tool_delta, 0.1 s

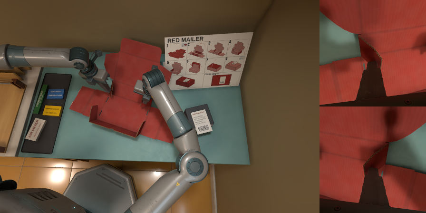R -75 871 351, -19 98 6, 93 20 -31, 0. L -272 873 415, 19 98 -7, 93 -20 -31, 0. Base. Camera 1759, 0 94 35, 100 0 0

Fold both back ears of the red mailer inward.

R509481559505501500500 L509519559494500500501 B500500500
